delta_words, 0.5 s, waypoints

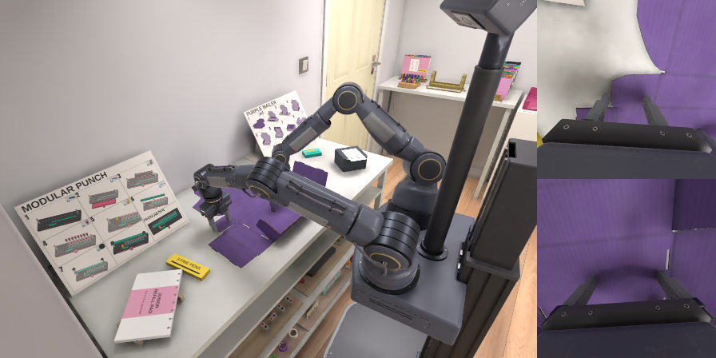R 17 759 1011, 0 100 0, 67 0 74, 110. L -223 749 882, 7 99 8, 66 -10 74, 60. Base. Camera 1594, -3 54 84, 100 6 0

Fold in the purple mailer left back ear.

R right 2 down 14 away 1 tipaway 1 tipright 1 open 1 L right 10 up 17 away 13 tipaway 1 tipright 1 B500500501
